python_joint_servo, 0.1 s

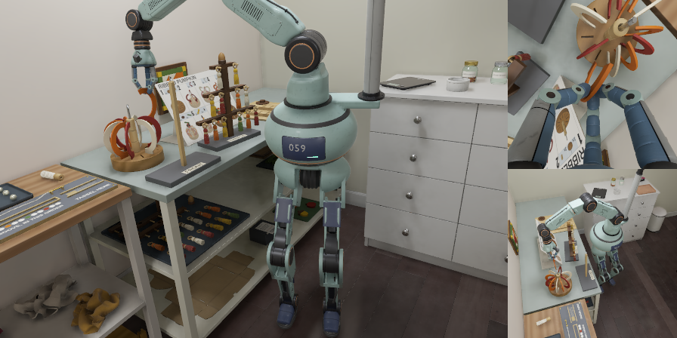R joints 95 45 71 18 68 0, -16 -611 1014, 17 2 -99, -21 -98 -5, 1, tips 0 -11 146, 6 5 145, -5 5 145. Torso joints 288. Base. Camera 1241 202 1283, -87 -28 -40, -28 96 -7
arm.servo_j([1.654, 0.782, 1.242, 0.314, 1.180, 0.002])
arm.gripper.move(0.001)
arm.move_thumb(0.000, -0.011, 0.146)
arm.move_index(0.006, 0.005, 0.145)
arm.move_middle(-0.005, 0.005, 0.145)
torso.move(0.288)
base.move(0.000, 0.000, 0.000)

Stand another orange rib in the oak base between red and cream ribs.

arm.servo_j([1.612, 0.845, 1.215, 0.331, 1.140, 0.008])
arm.gripper.move(0.006)
arm.move_thumb(0.000, 0.005, 0.137)
arm.move_index(-0.011, -0.006, 0.132)
arm.move_middle(0.014, -0.007, 0.132)
